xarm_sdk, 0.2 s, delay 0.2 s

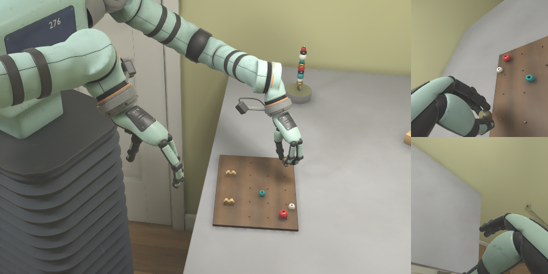R 483 -146 308, 0 0 -100, 100 0 0, 81, tips 13 -10 103, 18 89 104, 3 90 105. L 537 281 62, 0 0 -100, -95 31 0, 11, tips 13 -26 104, 20 -49 106, 6 -51 106. Base. Camera 923 -671 875, -44 67 -60, 84 55 0
right.set_servo_cartesian([483.1, -145.9, 308.2, -179.8, -0.1, 90.0])
right.set_gripper_position(850)
right.move_thumb(12.6, -10.3, 103.3)
right.move_index(17.8, 89.0, 104.3)
right.move_middle(3.4, 89.6, 105.3)
left.set_servo_cartesian([536.7, 280.8, 62.3, 180.0, 0.2, -108.0])
left.set_gripper_position(118)
left.move_thumb(12.7, -26.1, 104.2)
left.move_index(20.4, -48.7, 105.7)
left.move_middle(5.6, -51.2, 105.7)
base.move(0.0, 0.0, 0.0)

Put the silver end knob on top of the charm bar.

right.set_servo_cartesian([482.5, -145.3, 308.5, -179.8, -0.1, 90.0])
left.set_servo_cartesian([507.7, 359.1, 99.1, 180.0, 0.2, -91.2])
left.set_gripper_position(0)
left.move_thumb(13.7, -37.1, 101.3)
left.move_index(19.4, -43.2, 103.7)
left.move_middle(4.6, -45.7, 102.8)
